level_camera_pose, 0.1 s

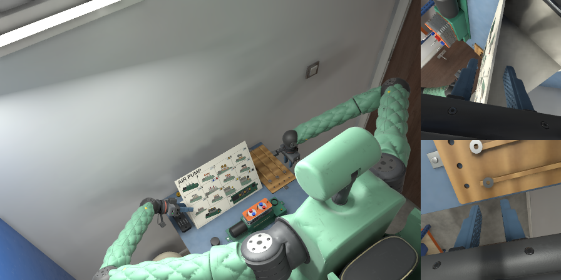R 268 1553 1101, 0 100 0, -54 0 84, 27. L -263 1516 839, 84 50 21, -47 49 73, 37. Base. Camera 1636, -8 76 64, 99 10 0
R567888525500600500446500584027 L434879460584550521453549573037 B500500500

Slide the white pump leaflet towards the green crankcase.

R567888525500600500447500584027 L434879460584550521453549573034
